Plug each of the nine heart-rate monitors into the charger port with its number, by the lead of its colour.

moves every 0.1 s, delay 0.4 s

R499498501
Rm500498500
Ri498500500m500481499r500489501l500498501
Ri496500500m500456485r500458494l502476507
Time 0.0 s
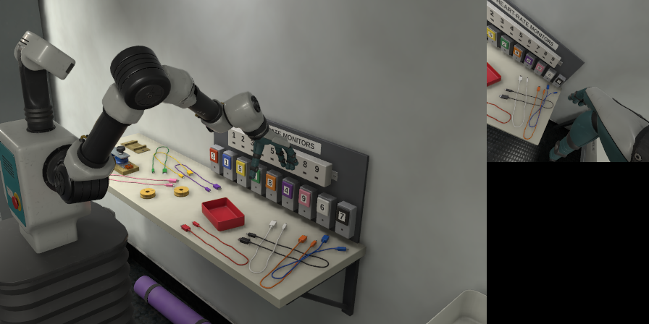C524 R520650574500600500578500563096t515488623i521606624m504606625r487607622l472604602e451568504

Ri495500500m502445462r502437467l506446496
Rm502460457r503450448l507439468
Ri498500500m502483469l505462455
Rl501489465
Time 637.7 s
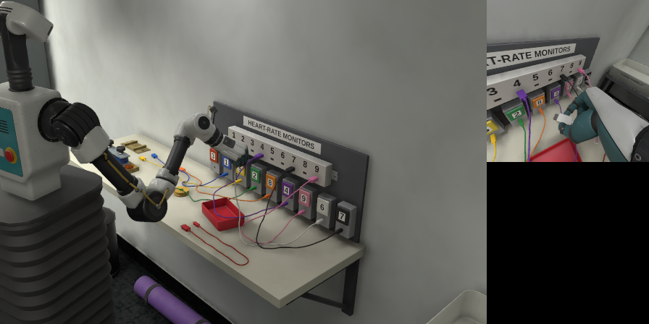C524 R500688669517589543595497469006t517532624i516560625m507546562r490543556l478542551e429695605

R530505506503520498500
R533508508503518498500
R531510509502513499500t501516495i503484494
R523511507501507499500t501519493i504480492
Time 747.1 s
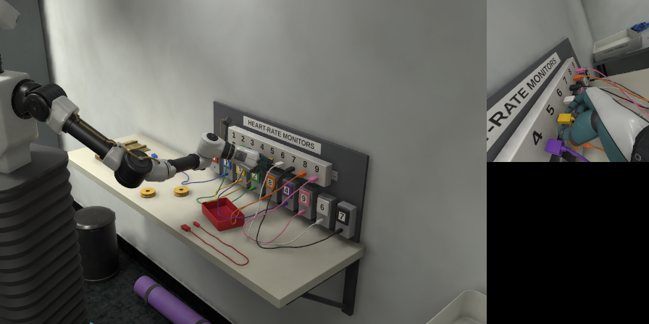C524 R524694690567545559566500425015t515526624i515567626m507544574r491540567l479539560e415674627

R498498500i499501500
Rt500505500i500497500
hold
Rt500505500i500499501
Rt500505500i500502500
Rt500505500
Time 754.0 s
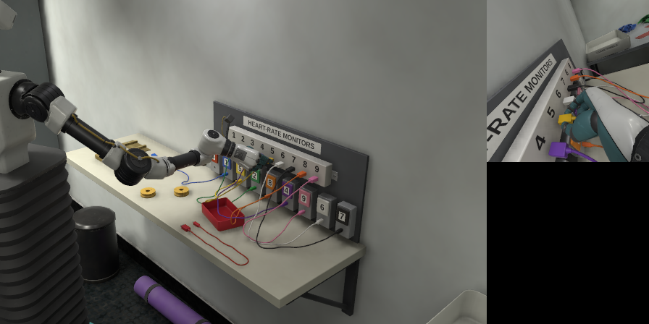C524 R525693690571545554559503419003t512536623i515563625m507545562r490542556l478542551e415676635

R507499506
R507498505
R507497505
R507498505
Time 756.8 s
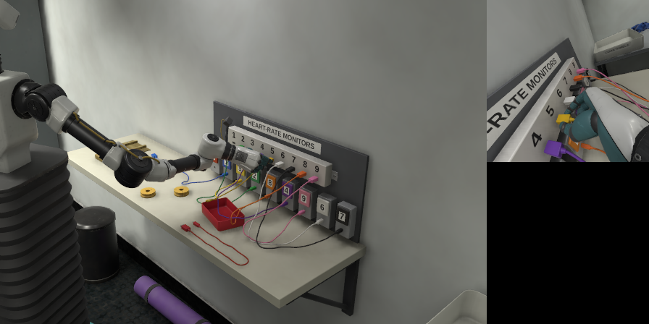C524 R525694690567545560567500426004t515534624i516562625m507545563r490542557l478541551e415674627

R497493500495500506500t500499500r500500502
R498493500495500506500i500499500m500500502l500500502
R498493500495500505500m500500502
R498493500495500505500m500500502
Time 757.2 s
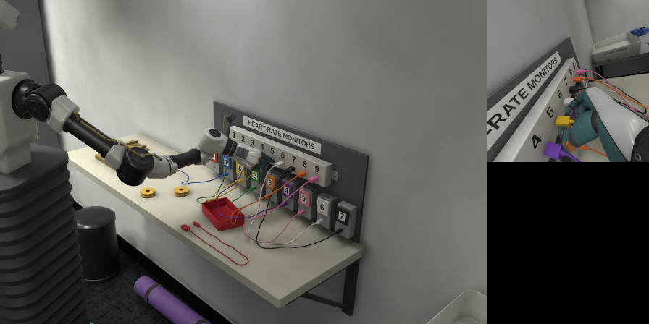C524 R525693689563553557567500426018t515524624i515570625m507544570r490541564l479540557e417672627

R498494499495500506500
R497492498494500506500
R496491496494500506500
R494487493493500507500
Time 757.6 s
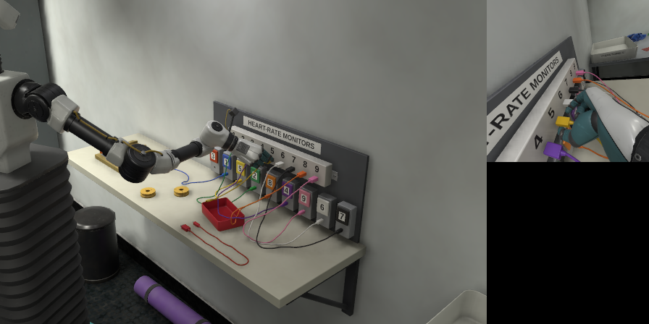C524 R524691689559561553567500426018t515524624i515570625m507543573r490540566l478540559e418670628

R493484490493500508500
R491482488492500509500
R491483488492500509500
R492484489492500508500
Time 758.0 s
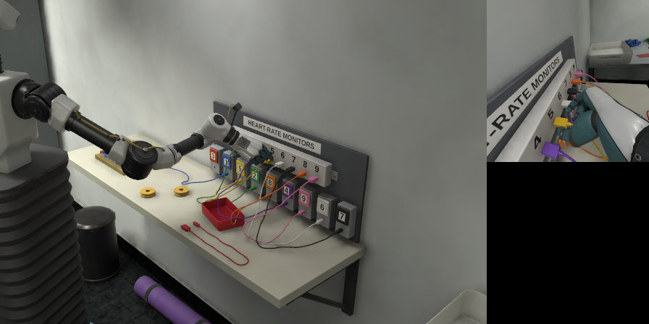C524 R523689688553570548567500426018t515524624i515570625m506543574r490540566l478540559e420668630

R493486490493500507500
R495491494
hold
R498498500500500501500
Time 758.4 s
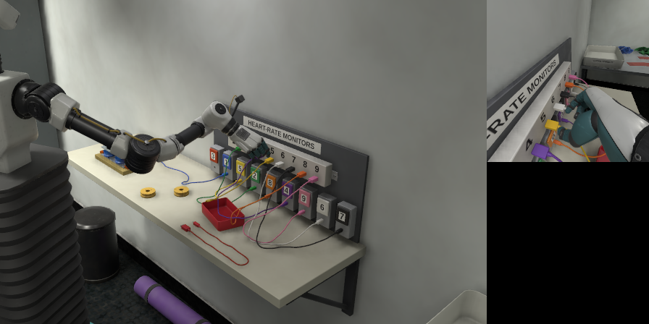C524 R520683683544581540567500426018t515524624i515570625m506543574r490540566l478540559e423661627

hold
hold
hold
R492492500496498499500i500501500
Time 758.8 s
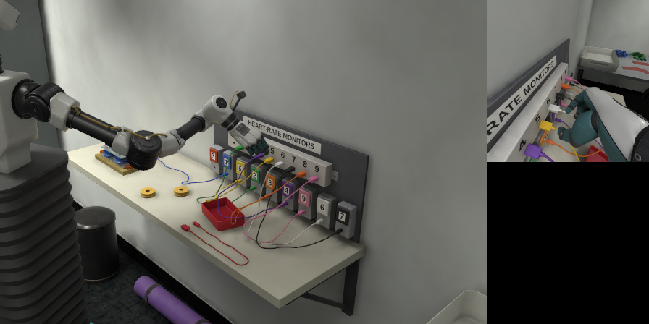C524 R519681681540585536567500426018t515524624i515570625m506543574r490540566l478540559e425658626

R485485500492496499500
R478481502488494499500
R474482505486492499500
R469485510485489499500
R467489515486487500500
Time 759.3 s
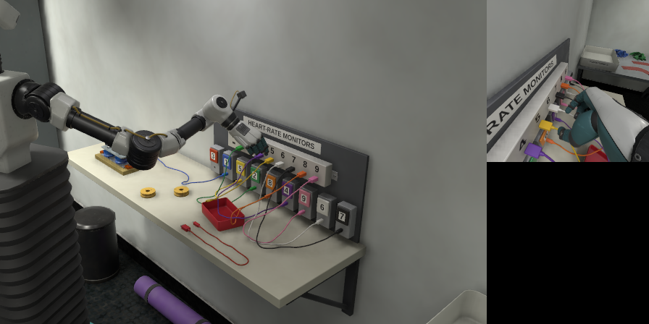C524 R518681681539585536567500426018t515524624i515570625m506543574r490540566l478540559e425657626

R464495519487485501500
R465499521489483502500
R464503524490482502500
R465506526492481503500
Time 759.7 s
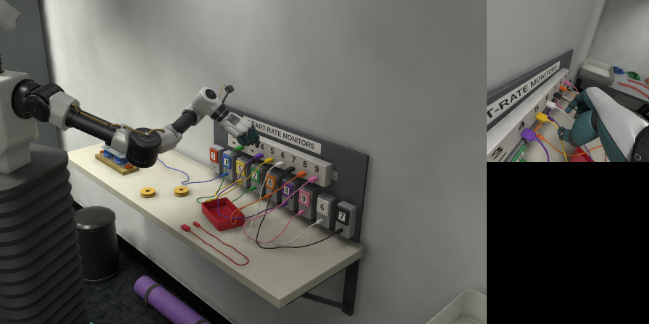C524 R508674682537590523575485435018t515524624i515571625m506543574r490540566l478540559e425654622

R464510529495481504500
R465512530497480504500
R464516532499480505500
R463519534500480505500
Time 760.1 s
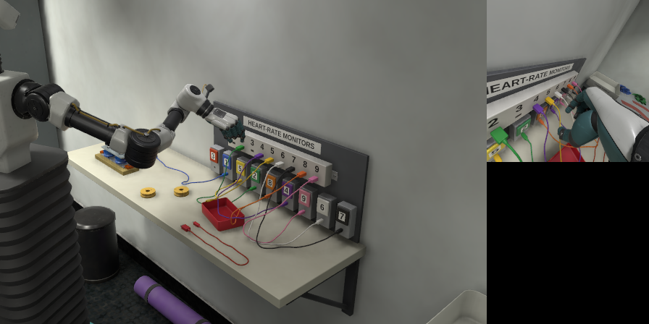C524 R494674690532594515587478457018t515524624i515571625m506543574r490540566l478540559e425655622

R464522536502481506500
R464525537503481507500
R465527538504482508500
R466529538505483508500
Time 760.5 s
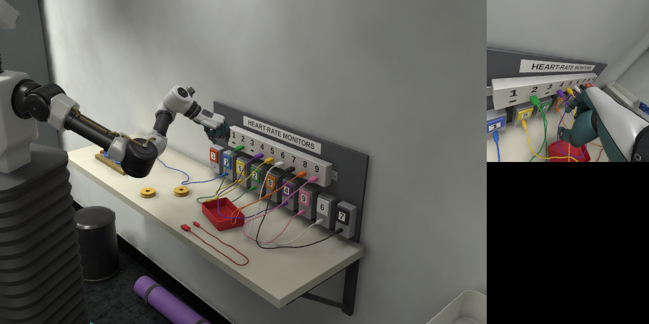C524 R480679702522596518597481483018t515524624i515571625m506543574r490540566l478540559e421665624

R469532538505485508500
R471534538505487508500
R475535537504489509500
R478535536503491508500
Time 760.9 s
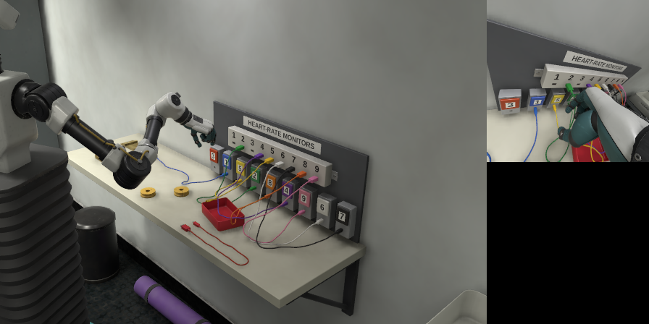C524 R466689716507597525599490509018t515524624i515571625m506543574r490540566l478540559e412679633

R485529528502495507500
R490524521502497506500
R496512510
R498504503
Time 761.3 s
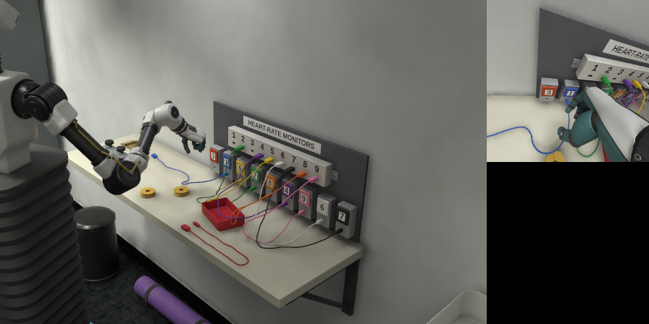C524 R454703732491595531596501527018t515524624i515571625m506543574r490540566l478540559e401690644

hold
hold
hold
B500501500
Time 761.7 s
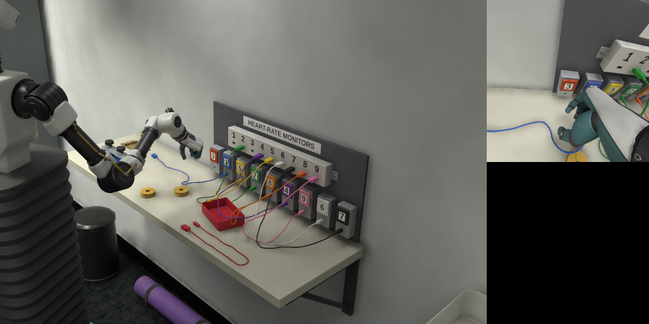C524 R449714741481593532594508532018t515524624i515571625m506543574r490540566l478540559e394694652

B504508500
B511521500
B518536500
B523546500
B524548500
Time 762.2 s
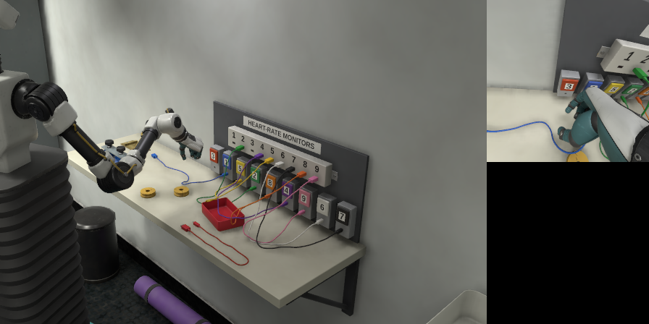C524 R449714741482593532594508532018t515524624i515571625m506543574r490540566l478540559e394694652

B522543500
B516533500
B508517499
hold
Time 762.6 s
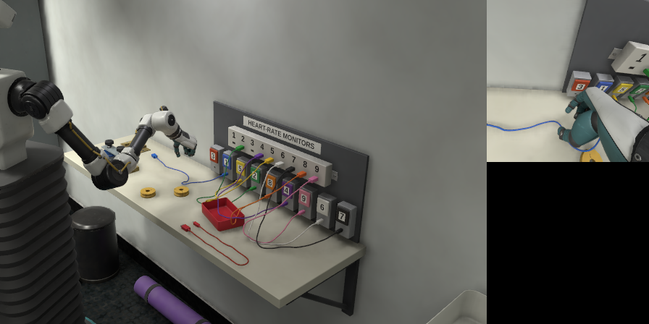C524 R440713751481593533594508532018t515524624i515571625m506543574r490540566l478540559e384694663

hold
hold
hold
hold
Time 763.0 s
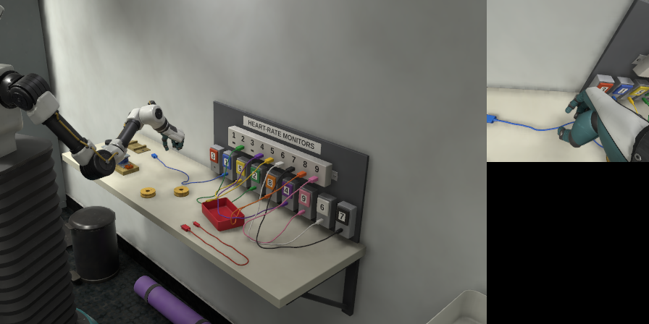C524 R428713765482593532594507532018t515524624i515571625m506543574r490540566l478540559e375694674

hold
hold
hold
hold
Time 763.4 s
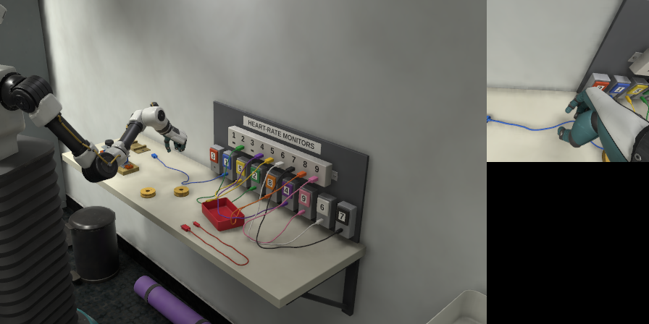C524 R431714762481593532594508532018t515524624i515571625m506543574r490540566l478540559e375694674

hold
R494498511502498500500
R488498524505495500500
R483497536508492499500
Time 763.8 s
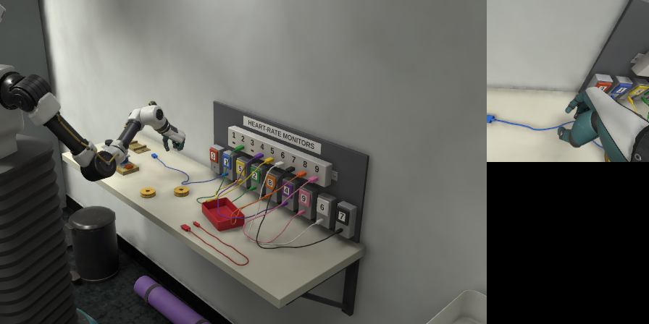C524 R430713763482593532594507532018t515524624i515571625m506543574r490540566l478540559e375694674

R480497542509490498500
R480498545508490498500
R481501547507491499500
R484507547506493499500
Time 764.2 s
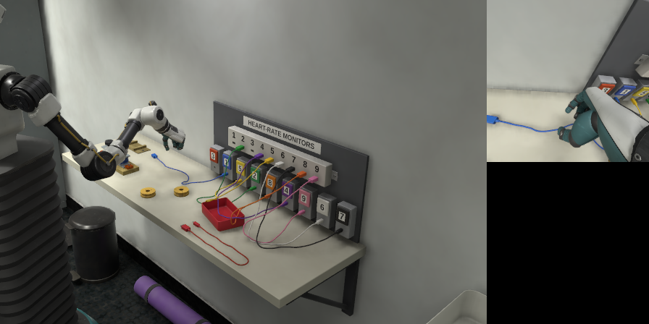C524 R428713767480592534593507535018t515524624i515571625m506543574r490540566l478540559e373694677

R487512546506494500500
R491518543504496501500
R495521538503498502500
R498520528501500502500
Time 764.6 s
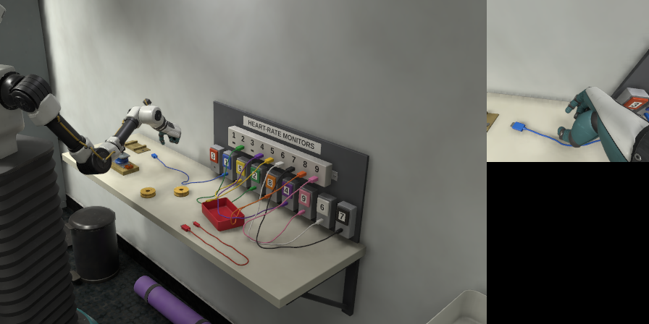C524 R421714785477588541588501547018t515524624i515571625m506543574r490540566l478540559e366695689

R500516519
R500509509500502501500
hold
hold
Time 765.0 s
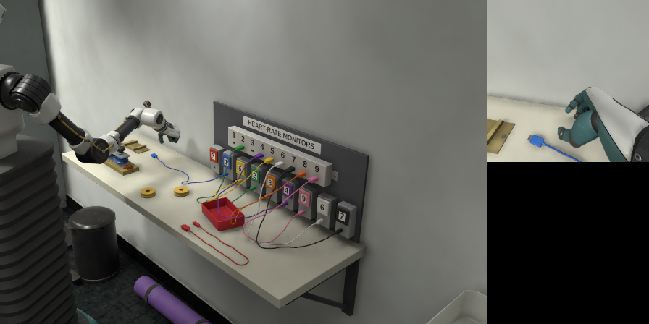C524 R418720803473585545585499553018t515524624i515571625m506543574r490540566l478540559e362690703

hold
hold
R487504499
R473511499
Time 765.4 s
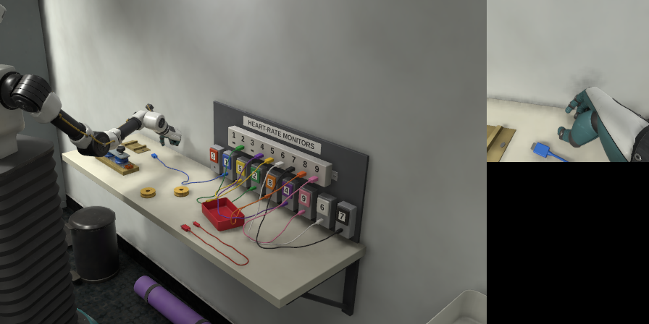C524 R418725808472585545585500552018t515524624i515571625m506543574r490540566l478540559e362686709

R462517499
R462517499
R471519499
R483520499
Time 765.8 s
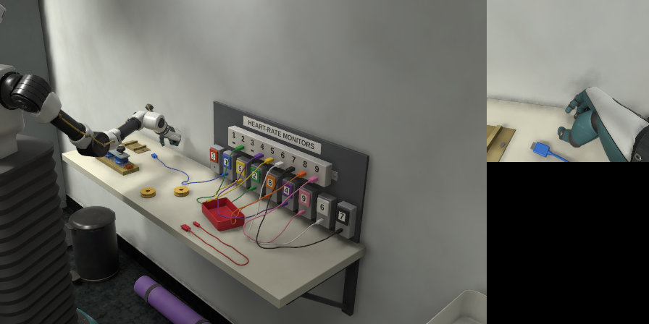C524 R417726808472585545586500552018t515524624i515571625m506543574r490540566l478540559e361687708

R494519499
R498516499
R499508500
R499501500
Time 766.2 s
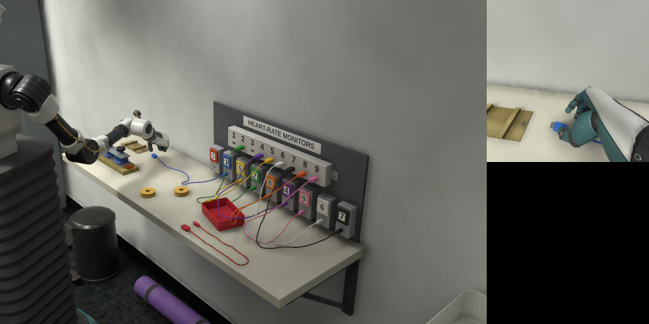C524 R403734808472585545586500552018t515524624i515571625m506543574r490540566l478540559e351693706

hold
hold
Rt500504500i500495500
hold
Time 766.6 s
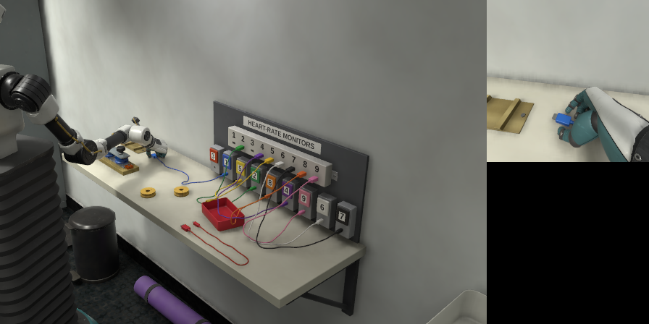C524 R402740808472585545586501552018t515524624i515571625m506543574r490540566l478540559e350693706

Rt500504500i500495500
Rt500504500i500495500
Rt499504500i500494500
Rt499504500i500494500
Rt499504500i500494500
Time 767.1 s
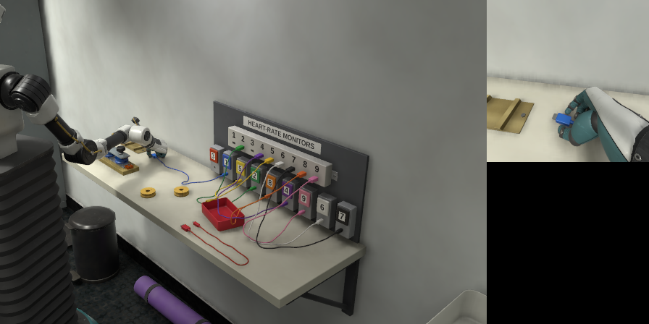C524 R402740808472585545586501552014t515526624i515568626m506543574r490540566l478540559e350693706

Rt500505499i501493498
Rt501517494i503482493m500500498r500500498l501500498
Rt503528488i505472486m500500497r500500497
Rt503532486i506470485m500500497l501500497
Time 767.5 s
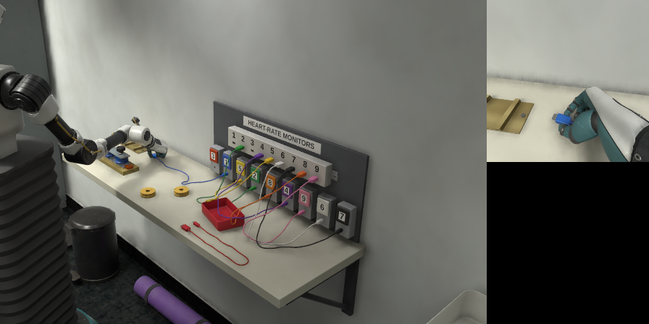C524 R402740808472585545586500552007t515530625i515562626m506543574r490540566l478540559e350693706

Rt503529488i505473487m500500497r500500497
Rt503530487i504472486m500500497r500500497l500500498
Rt503528488i505473487m500500497r500500497l500500498
Rt501520493i503481492m500500497r500500497l500500498
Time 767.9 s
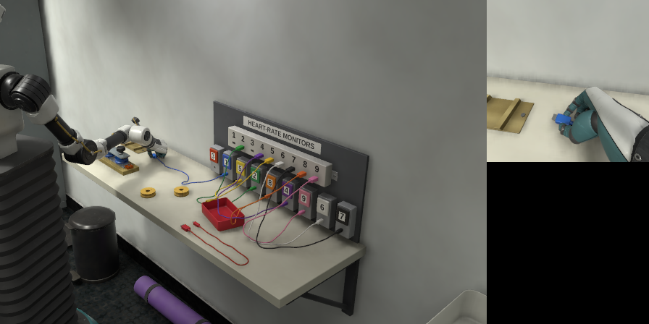C524 R402741808472585545586501552005t516532624i517559625m507543572r490540564l479540557e350693706

Rt501514495i502486495m500500497l500501498
Rm500500497r500501497l500501498
Rm500500497l500501498
Rt501515496l500501498
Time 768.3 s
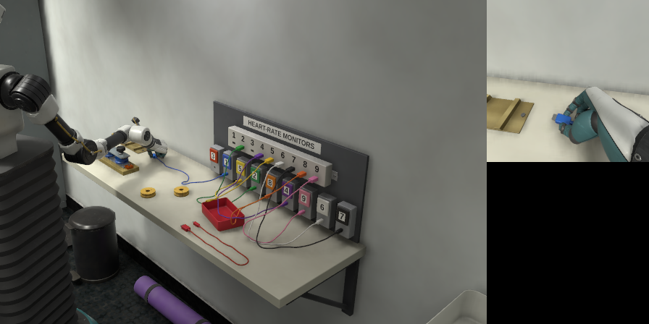C524 R402741808472585545586501552005t516532624i516559625m507544568r490540560l479540555e350693706

Rm500501498r499501499
hold
hold
R500487494502500498500r500501499
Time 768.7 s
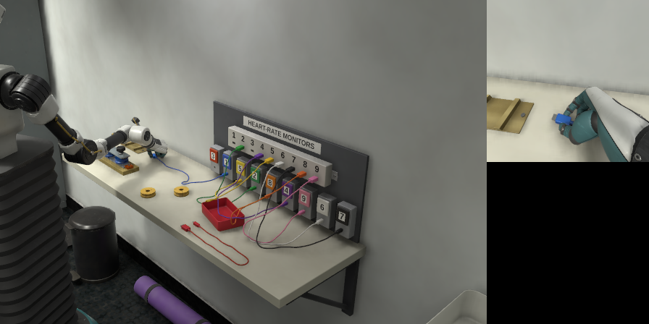C524 R402741808472585545586501552005t516531624i516560625m507544564r490541557l479541552e350693706

R502474488504501498500
R506462481504503497500
R509457476503505498500t502517495i502484495
R514455471502507499500t503520493i503481493
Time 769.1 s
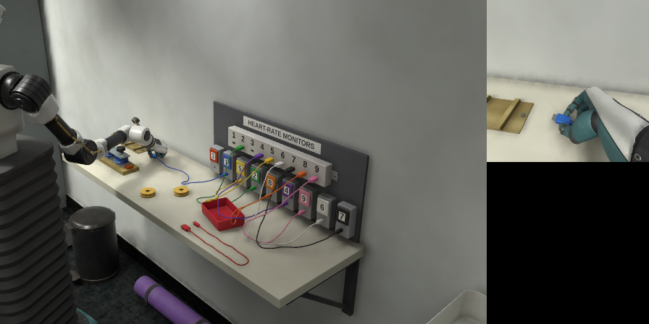C524 R402740808472585545586500552006t516531624i516560625m507545563r490542557l478542551e350693706

R518456467501509499500t503523492i504478491r500501500
R522459465500510500500t503526490i504474489
R524462464499511500500t504528488i501471486
R525465464498512500500t507530487i498469483
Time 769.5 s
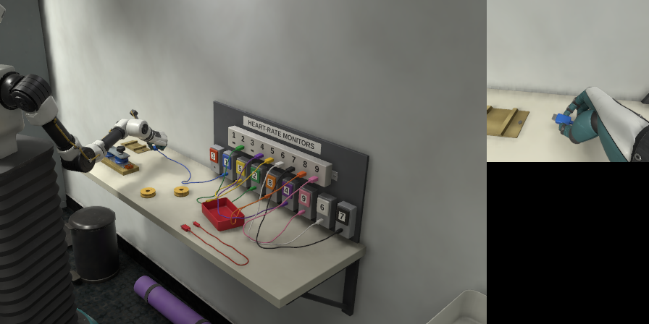C524 R405726800478583551588495547006t516532624i516560626m507545563r490542556l478542551e350697698

R526467463497513500500t509530487i504469484
R528468462497515500500t508531486
R530471462497516499500i506470485
R531474462497517499500
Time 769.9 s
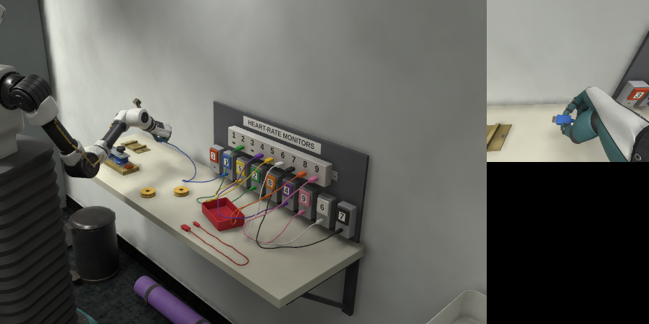C524 R413712788484583553593495536004t512533624i518560626m507545563r490543556l478542551e356699689

R532476461497517499500
R532478461497518499500t501528488i505473487r500500499
R533480462497519499500t501529487i506471486
R533483463498520498500t499522492i504478491
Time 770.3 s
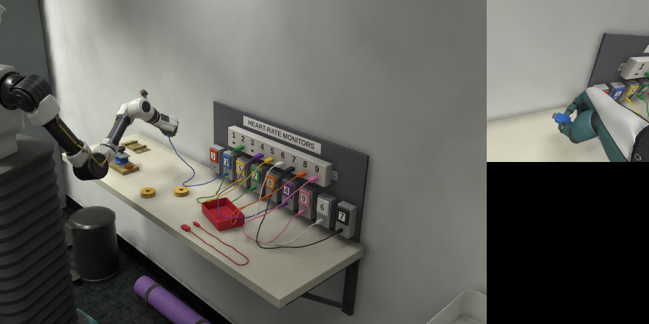C524 R427699771497585552599495514005t518533624i516560625m507545563r490543556l478542551e365698682

R533485465498520498500t499518494i503481493m500501499
R532488466499519498500t499515495i503484494
R533488467499520499500t499514496i502485495
R533492467500520499500
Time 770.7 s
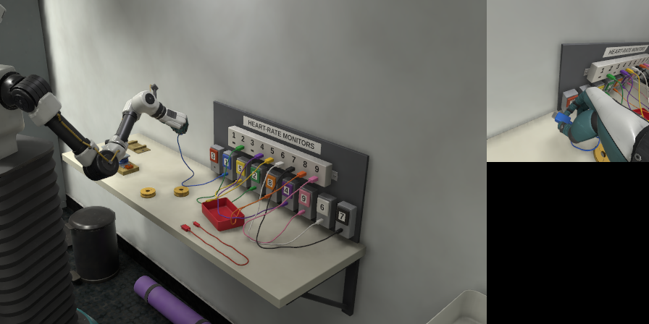C524 R441691755511587548599494488005t519533624i516560626m507545563r490543556l478542551e377693674

R533494469501520499500t500516495i503484494m500500501
R533498470501519499500t500515495i503485495
R535500471502519500500
R536505473504519500500
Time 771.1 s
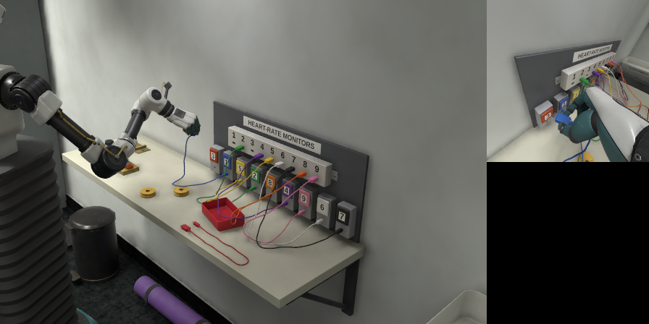C524 R455687741524587542592492462006t517532624i515560626m507546562r490543556l478542551e386686667

R536510476505518501500
R530514483505514502500t501516495i502483494
R522513490505509502500t501519493i502480492
R511508496503504501500t502522491i503477490
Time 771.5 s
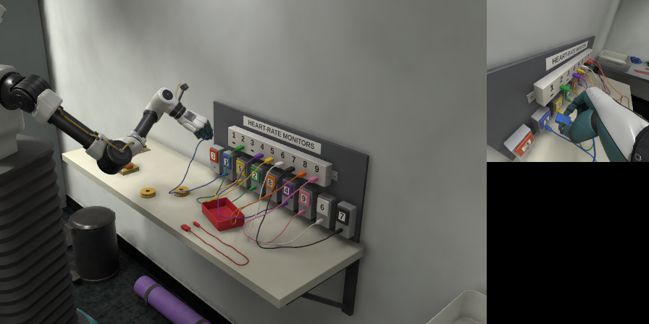C524 R470687729535586536579493439006t516532624i517560626m507546563r490543556l478542551e392680664

Rt501515495i503485494
Rt501514496i503485495
hold
Ri502485495
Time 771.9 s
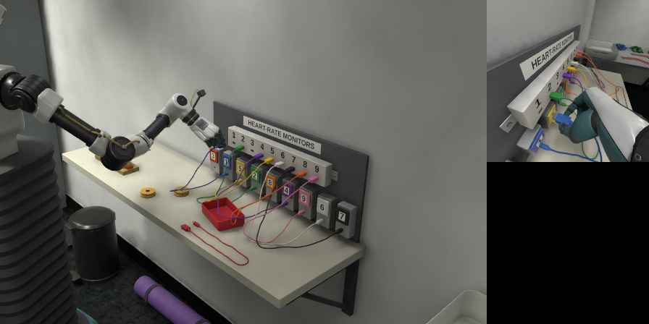C524 R481693722539585536567500426006t516532624i515560626m507546563r490543556l478542551e395677665

R502499503500500499500
R508500508501500498500
R511500512502500498500
R510499511
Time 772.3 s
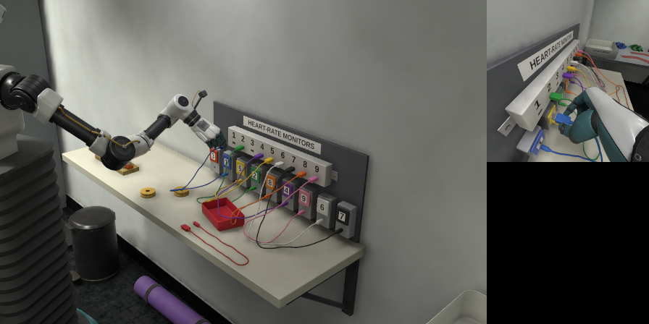C524 R482693722540585536567500426006t516532624i516560626m507546563r490543556l478542551e395677665

R507498508501500499500
R505498505
R503498503
R501498503500501500500
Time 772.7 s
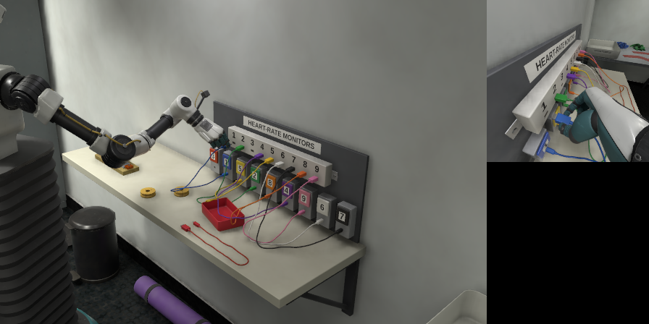C524 R485693725541583537567500426006t516532624i516560626m507546563r490543556l478542551e394677670

R501498504501504500500
R502498504501506501500
R502498504501505501500t501516495i502484494
R501498503t503520493i503480492
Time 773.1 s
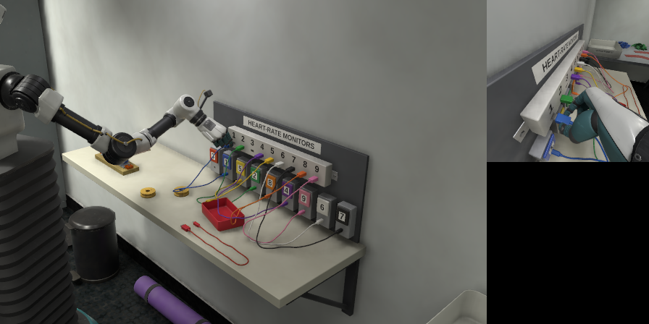C524 R488693728541583538567500426006t516532624i516560626m507546563r490543556l478542551e394677675

Rt504523492i504477491
Rt505525490i505474489
Rt506528488i506472487
R500498502500501500500t506531486i506469484
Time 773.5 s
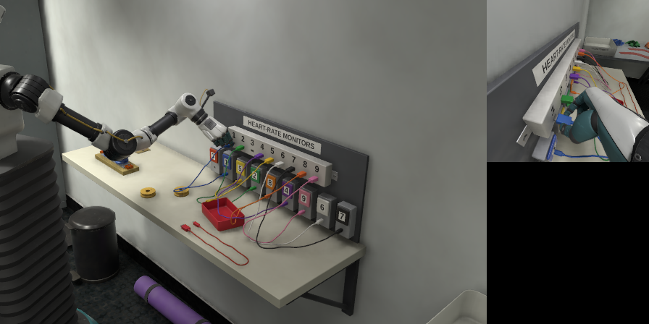C524 R489693729543583536562502422006t514532624i515560626m507546563r490543556l478542551e393676680

R500497503500502501500
R501496503500502502500t507530487
R502497504500502502500i506469485
R503499505500503503500
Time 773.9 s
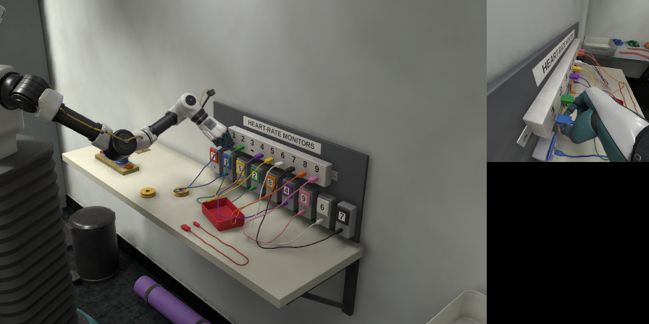C524 R489693729543583536562502422005t514533624i515560626m507546563r490543556l478542551e393676680

R502499505499503503500
R502498505500503502500
R502498505
hold
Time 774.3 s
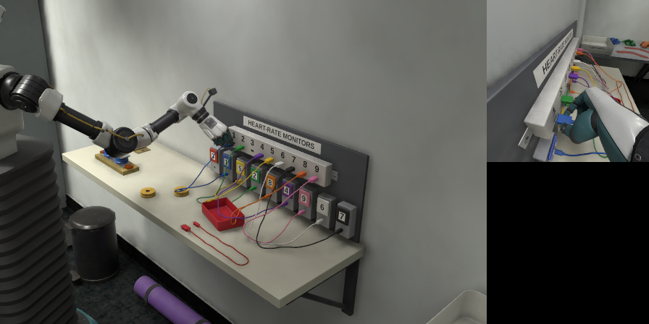C524 R489693729541585534559503419005t513533624i515560626m507546563r490543556l478542551e394675683

Rt510530487
hold
hold
R501499501499494499500
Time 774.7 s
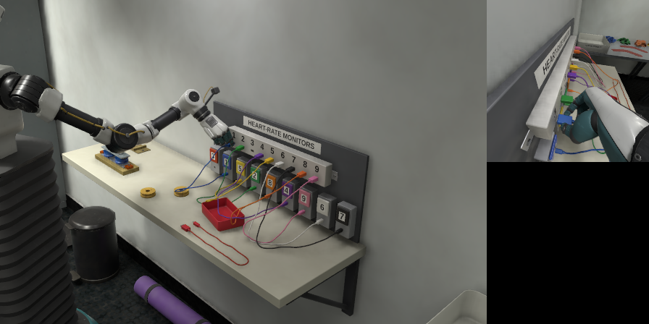C524 R489693729540586532556505417005t512533624i515560626m507546563r490543556l478542551e394672687

R500499499499490497500
R499500498503492492500t510530486
R497501499509496487500
R497501499512498484500
R496500500514498483500
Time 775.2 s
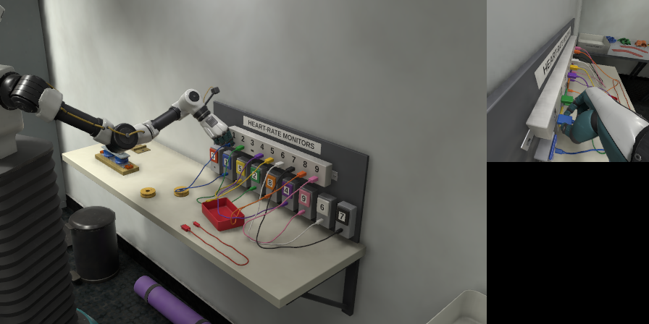C524 R489693729540586532558504419005t513533624i515560626m507546563r490543556l478542551e394673686

R497500500514498483500
R497500500514498484500
R497500499514498483500
R497500500513498484500
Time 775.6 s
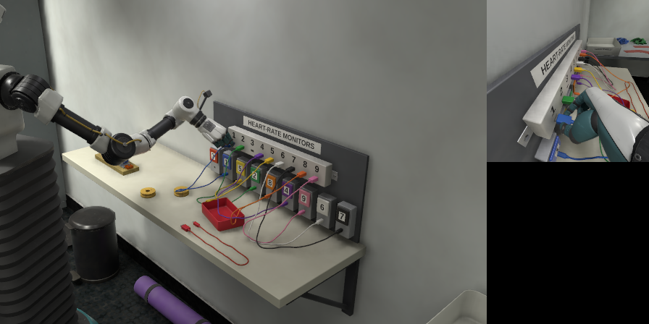C524 R489693729549576542564501423005t515533624i515560626m507546563r490543556l478542551e393678673

R498499500509499489500
R498497501t503531487i506467484
hold
hold
